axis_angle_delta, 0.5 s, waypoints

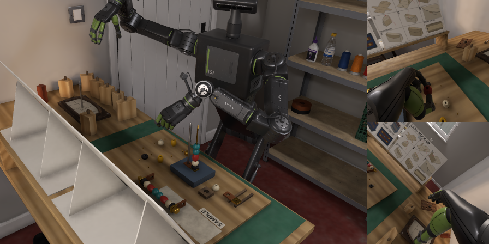R 417 -365 402, 0 0 -100, 100 0 0, 96, tips 15 -12 123, 21 106 124, 4 106 125, -13 107 122, -28 104 102. L 459 -20 136, -10 -42 -90, -97 25 -1, 9, tips 17 -30 106, 18 -63 108, 7 -45 63, -10 -41 57, -21 -41 51. Base. Camera 1345 712 817, -70 -51 -50, -61 79 5

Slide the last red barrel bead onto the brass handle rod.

right position: 0.0 0.0 0.0
left position: 2.0 8.1 9.5; rotation: 0.46 0.59 -0.66 0.2; gripper: 0.0; thumb: 0.0 -0.5 -0.3; index: 0.1 0.7 -0.3; middle: 0.0 0.0 0.0; ring: 0.0 0.0 0.0; little: 0.0 -0.1 0.0
base: 0.0 0.0 0.0
